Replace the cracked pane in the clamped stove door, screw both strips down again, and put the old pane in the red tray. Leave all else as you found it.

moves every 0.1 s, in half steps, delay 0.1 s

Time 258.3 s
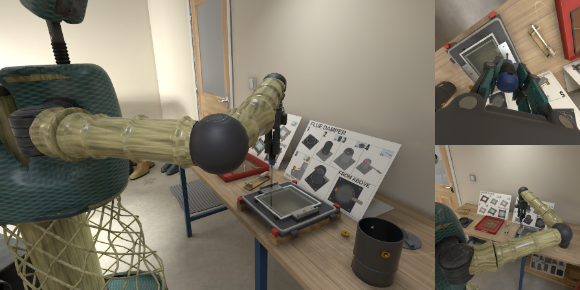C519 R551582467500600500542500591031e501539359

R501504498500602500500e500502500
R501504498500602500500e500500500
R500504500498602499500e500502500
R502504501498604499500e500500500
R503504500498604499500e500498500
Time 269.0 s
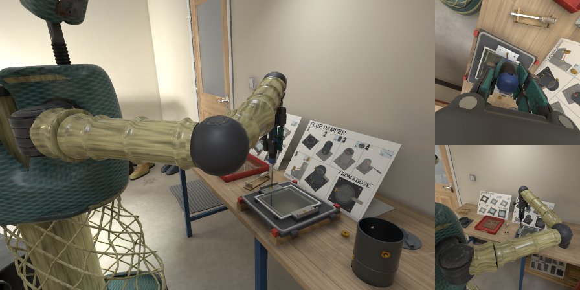C519 R552581467500600500577500563031e502540360

R497500500500396500500e500502500
R500500500500400500500e500500500
R499504502500434500500
R499508502
R500510500
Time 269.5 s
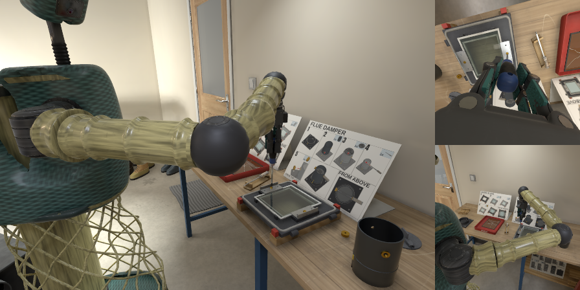C519 R551582467500600500502500600031e502540360

R500510500500504500500
R500506500501538498500
R500506500498580499500
R500506500500602500500e502512501
R502506501500606500500
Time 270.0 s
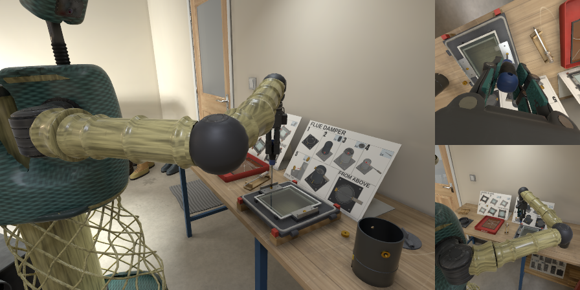C519 R551583467500600500529500596031e501538359

R502506501500606500500
R500506500500606500500
R500506500498606499500
R500506500500606500500
R500506500500606500500
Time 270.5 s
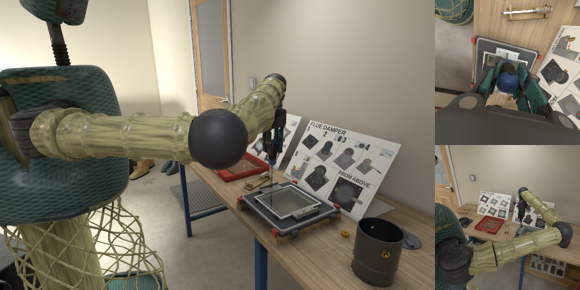C519 R551583467500600500596500529031e501536359

R500506500498606499500
R500506500498606499500
R500506500500606500500
R500506500500606500500
R500506500500606500500e507590503
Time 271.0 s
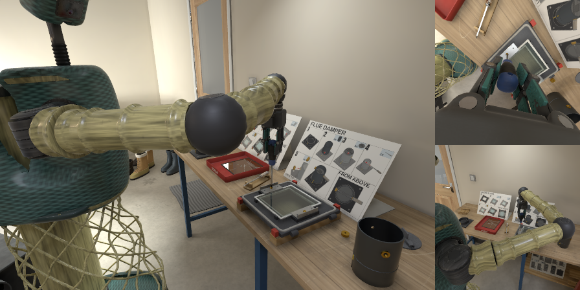C519 R551583467500600500577500436031e501528359

R499506502500606500500
R501508498500616500500
R498508499502614501500
R497508500500608500500
R497508503499606502500
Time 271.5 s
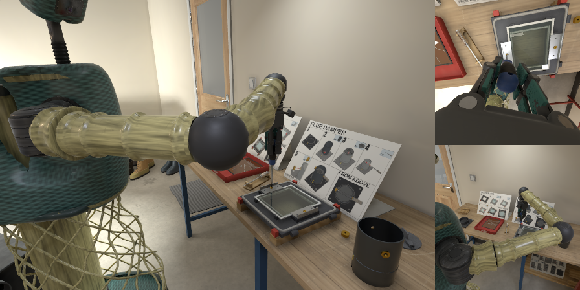C519 R551583466500600500490500400031e501536359

R500508503499606502500
R499508502500606500500
R499508502500606500500
R499508502502606501500
R499508502500600500500
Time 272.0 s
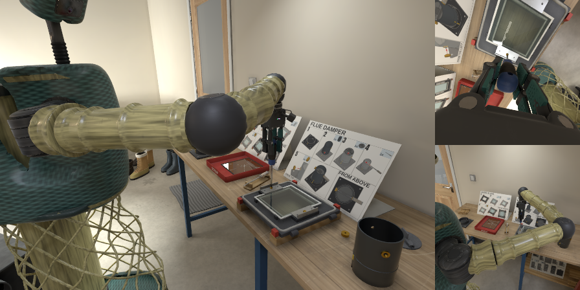C519 R551583467500600500412500453031e501528359

R500506500500566500500
R500506500500526500500e509624502
hold
hold
hold
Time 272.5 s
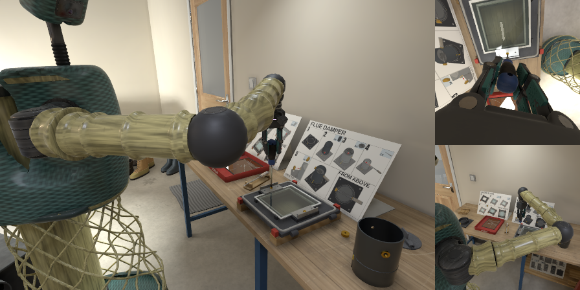C519 R551583467500600500400500500032e501539359

R497506503
hold
R500496500e502502501
R500488500500496500500
R500486500500460500500e502496501
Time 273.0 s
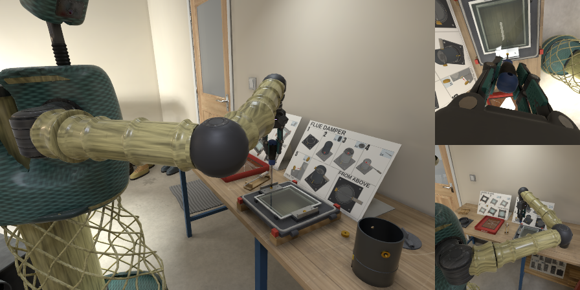C519 R551583467500600500400500500031e501541359

R499490502498420499500e502496501
R500500500500402500500e500500500
R503502500500400500500e500500500
R503500500500400500500e500500500
R500498500500398500500e500500500
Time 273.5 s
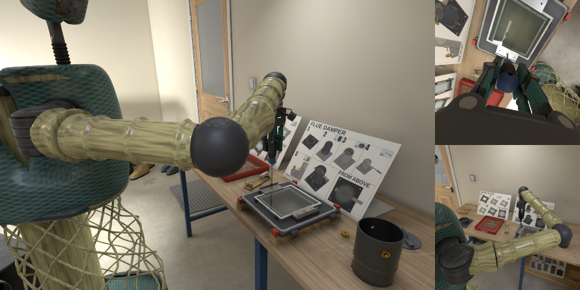C519 R551582467500600500422500438031e501540359

R499498502500396500500e500500500
R500498500501396498500e503500500
R500498500500396500500e500500500
R500498500500396500500e500500500
R500500503500396500500e502498501
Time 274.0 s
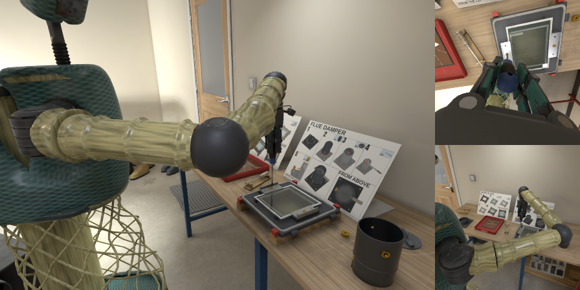C519 R552581466500600500507500400031e502541360

R502500501500396500500e500498500
R500500500500396500500e498500499
R499500502501396498500e503502500
R499498502501394498500e500502500
R499498502500394500500e500500500
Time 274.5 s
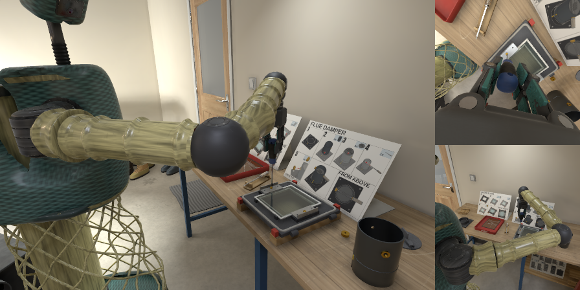C519 R552581467500600500587500450031e502541360

R499500502500396500500e500500500
R499500502500396500500e500500500
R500498500501396498500e500498500
R500498500501396498500e500498500
R499498502500396500500e500500500
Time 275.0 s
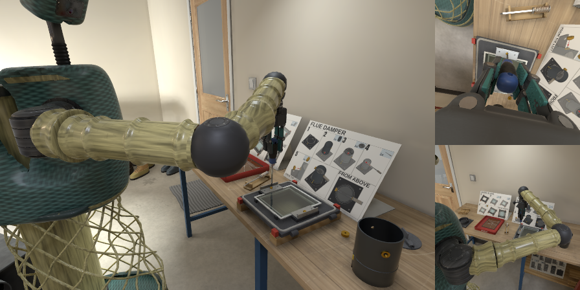C519 R552581467500600500589500545031e502541360

R499500502500396500500e500500500
R499500502500396500500e500500500
R499500502501398498500e500500500
R499502502501430498500
R500508500500472500500
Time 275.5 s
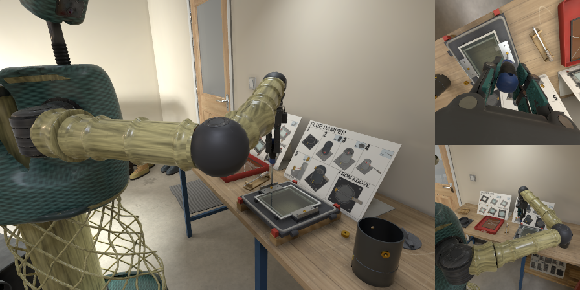C519 R551582467500600500513500599031e502541360

R500510500
R499510502500502500500
R499506502500536500500
R500506500500578500500
R502506501500600500500
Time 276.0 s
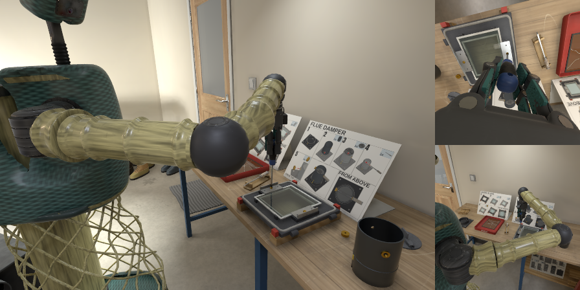C519 R551583467500600500511500599031e501540359

R502506501500604500500
R502506501500606500500
R500506500500606500500
R500506500501606498500
R500506500501606498500
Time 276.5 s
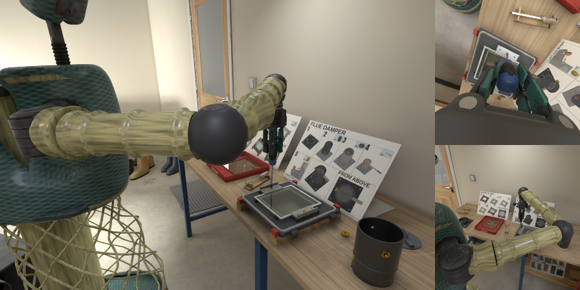C519 R552583467500600500587500549031e501533359

R502506501500606500500
R502506501500606500500
R500506500500606500500
R500506500498606499500
R500506500500606500500e509614502
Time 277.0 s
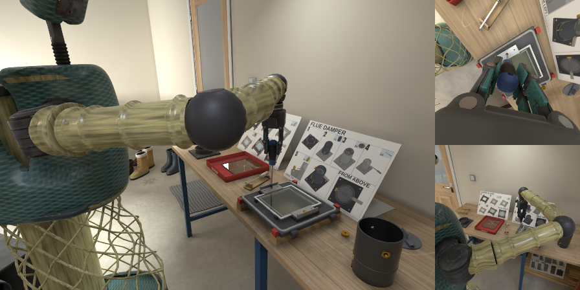C519 R552583467500600500589500455031e500526359

R500506500500606500500
R501508496500620500500
R500506497500620500500
R497506500497610500500
R499506502499606502500
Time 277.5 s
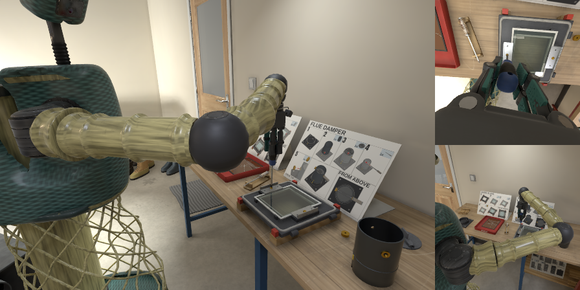C519 R552583466500600501512501401031e501536359

R500506500500606503500
R499506502500606500500
R499506502500606500500
R500506503500606500500
R500506503500606500500
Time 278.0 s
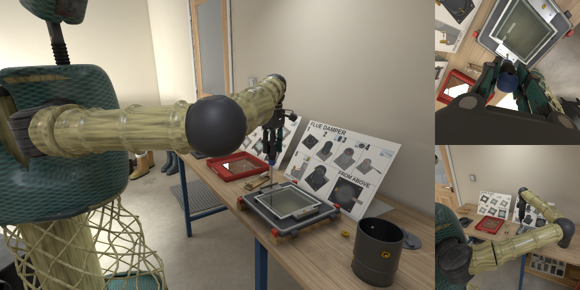C519 R551583467500600500424500435031e501529359

R499506502500602500500
R499506502501570498500e508618499
R500506500501530498500
Re505610507
R503506497e502546504
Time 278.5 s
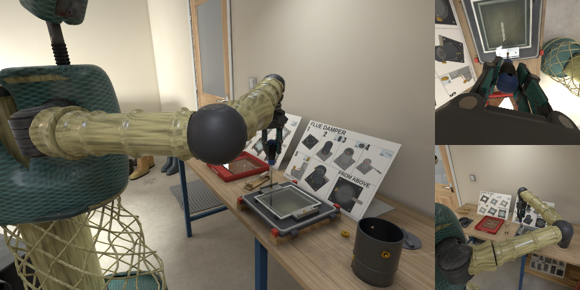C519 R551583467501600500400501499032e501538359

hold
hold
hold
R501496498
R500488500500494500500
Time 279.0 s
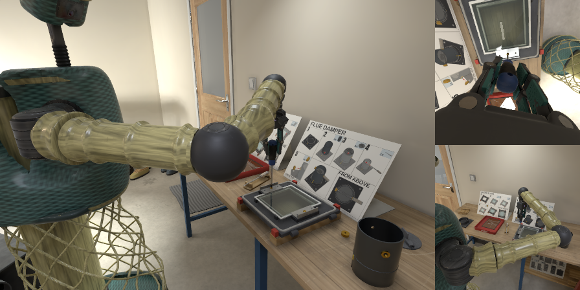C519 R551583467500600500400500500031e501543359

R499486502498456499500e503492503
R499494502498416499500e502496504
R500498500500400500500e502498501
R503498500500398500500e503502500
R500500500500396500500e500504500
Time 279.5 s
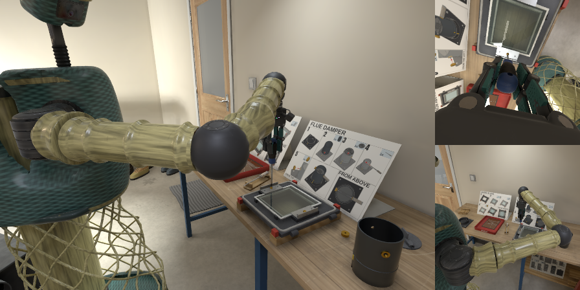C519 R551582467500600500413500451031e502542360

R499500502500396500500e500500500
R499500502500396500500e500498500
R500498500500396500500e500498500
R500498500500396500500e500500500
R500498500500396500500e500500500
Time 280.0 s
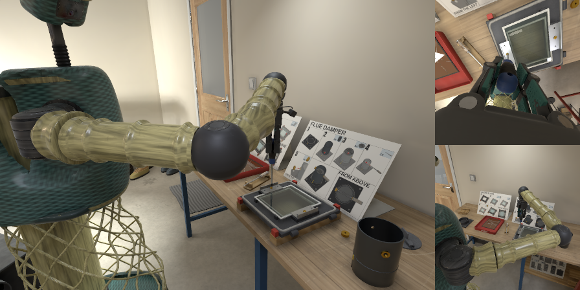C519 R551582467500600500492500400031e502542360

R500500500500394500500e500500500
R500500500501394498500e500498500
R500498503501396498500e500498500
R499498502500396500500e500498500
R499500502500396500500e500500500
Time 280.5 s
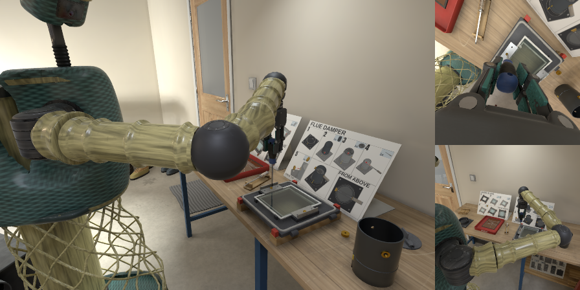C519 R552582467500600500578500438031e502542360

R500500500500396500500e500500500
R500500500500396500500e500500500
R500498500501396498500e503502500
R499498502501396498500e500502500
R499498502500396500500e500502500
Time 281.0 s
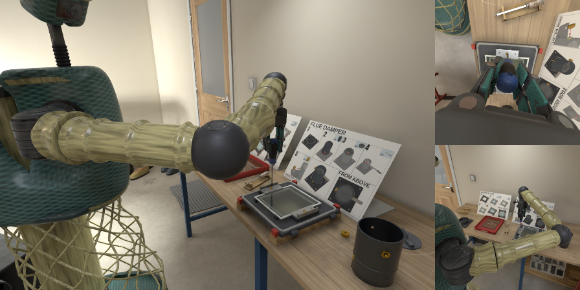C519 R552582467500600500595500530031e502542360

R499500502500396500500e500500500
R500500500501396498500e500500500
R500498500501396498500e500500500
R499500502500402500500e500500500
R499506502500438500500
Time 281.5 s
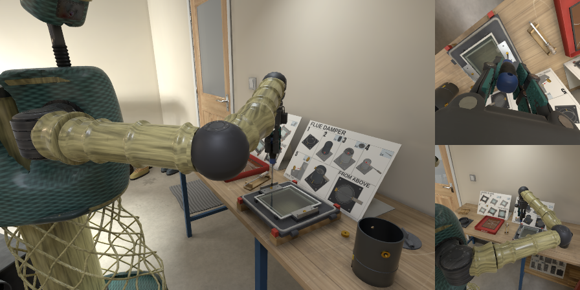C519 R552582467500600500528500596031e502542360

R500510500500478500500
R500510500
R500512500500508500500
R500512500500544500500e500508500
R500512500499584502500e500510500
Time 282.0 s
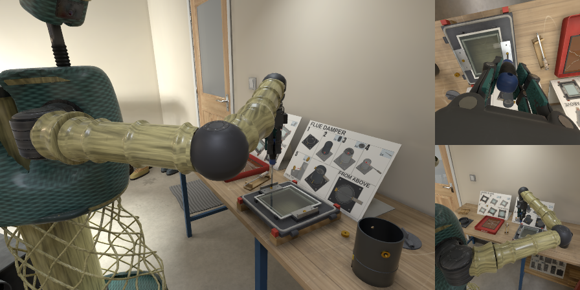C519 R551583467500600501502499600031e501542360

R500512500499602502500e500510500
R499512502499606502500e500506500
R499512502500606500500
R502512501500606500500
R502512501502606501500
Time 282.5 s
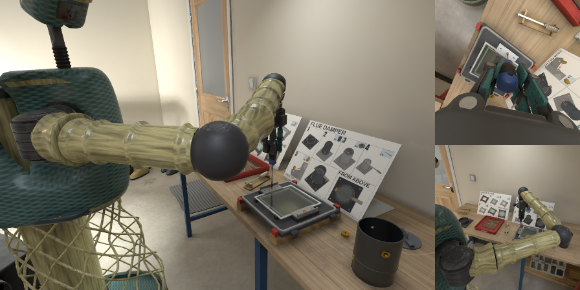C519 R551583467501600500578500562031e502542360

R502512501500608500500
R502512501500608500500
R500512500500606500500
R500512500500606500500
R500512500500606500500
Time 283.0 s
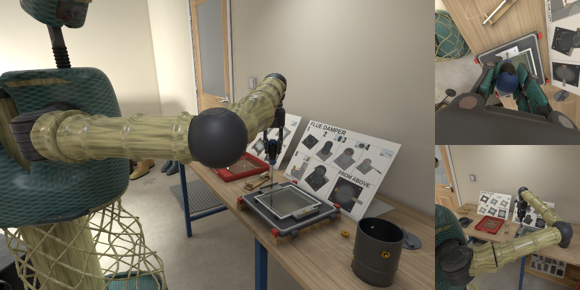C519 R551583467500600500595500469031e501535359

R502512501500608500500
R502512501500608500500
R500512500500606500500
R499512502500606500500
R499512502500606500500e510616503
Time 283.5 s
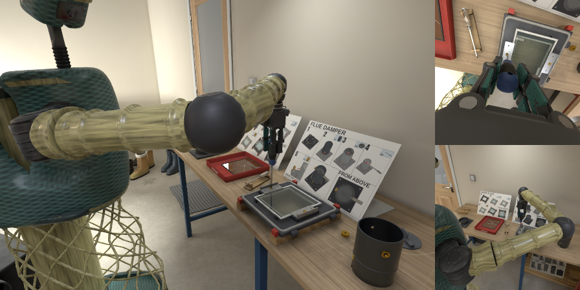C519 R551583467500600500527500404031e500528359

R500512503500606500500
R504512495499620502500
R501512498500622500500
R499512502500612500500
R500512503499606502500
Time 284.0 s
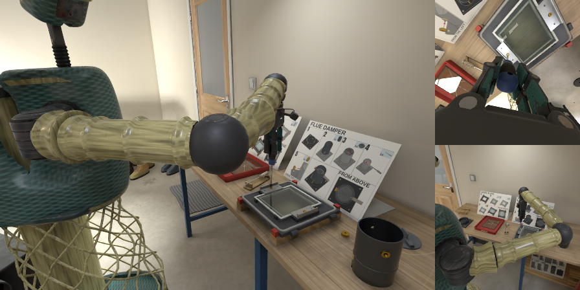C519 R551583467500600501435500424031e501538359

R502512501499606502500
R500512500500600500500
R499512502500562500500
R500512500500524500500
hold
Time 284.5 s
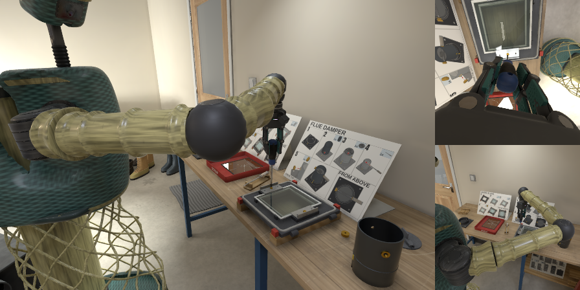C519 R551583467500600500400500498031e501532359

hold
hold
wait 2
R500502503
R500494503500494500500
R502492501500458500500
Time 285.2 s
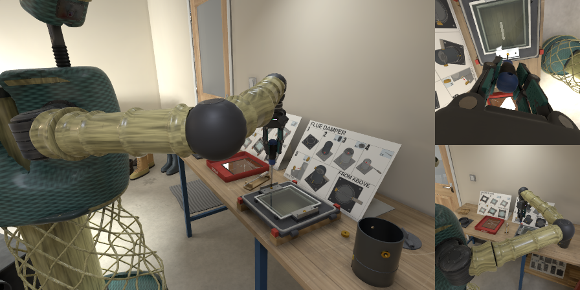C519 R551583467500600500400500500031e501531359

R500494500500420500500e502496501
R497498500500402500500e501506498
R497502500500398500500e500506497
R498502499500396500500e500506500
R500496500500396500500e500504500
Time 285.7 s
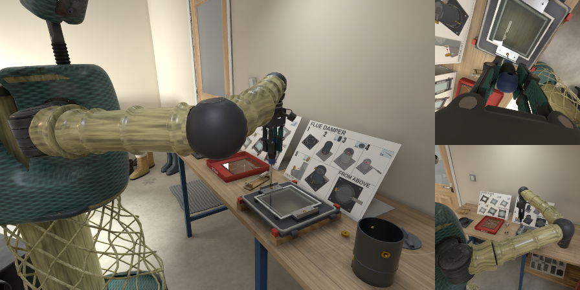C519 R551582467500600500423500437031e501531359

R500496503500396500500e502508501
R500500503500396500500
R502502501500396500500e500502500
R499500502501396498500e500508500
R499500502501396498500e500508500
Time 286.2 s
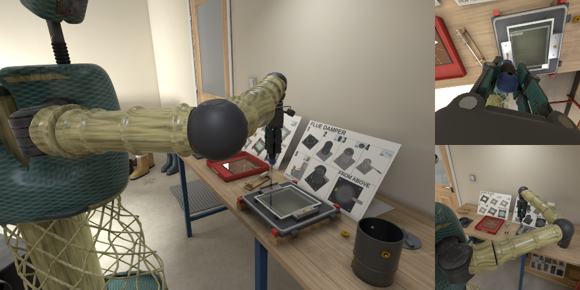C519 R552582467499600500510500400031e501532359

R499498502500396500500e500504500
R499498502500396500500e502508501
R499498502500396500500
R499500502500396500500e500500500
R499500502500396500500e500506500
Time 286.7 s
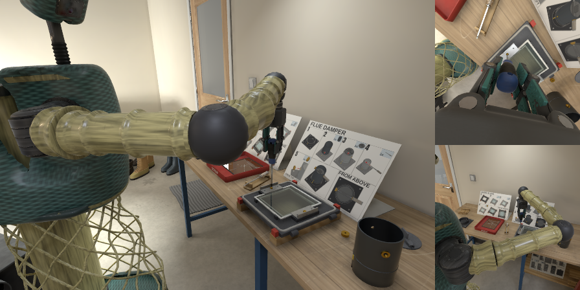C519 R551582467500600500588500452031e501533359

R499500502501396498500e500506500
R500498500501396498500e500504500
R498498499500396500500e500504500
R497498500500394500500e500504497
R499500502500394500500e500504497
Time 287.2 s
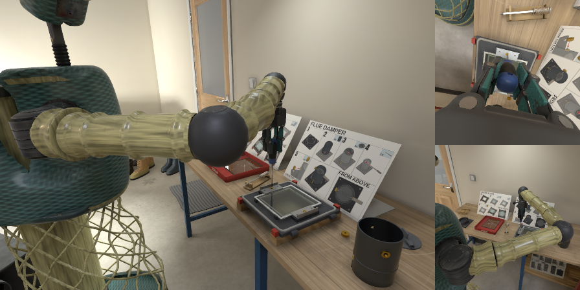C519 R551582467500600500589500547031e501535359

R499500502501396498500e500502500
R497502500500396500500e500508500
R498498499500400500500
R500502500500436500500e500500500
R499510502501476498500
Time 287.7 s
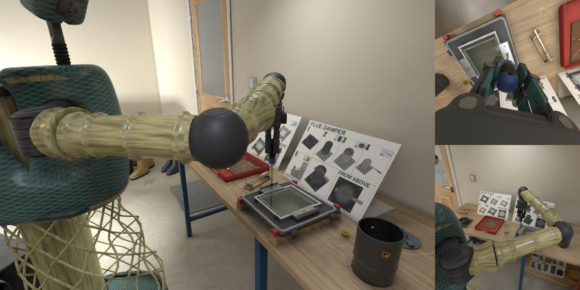C519 R551582467500600500511500599031e501535359

R500512500
R500512500500504500500
R502512501500540500500e502508504
R500512503499580502500e502508504
R502512501500602500500e502504504
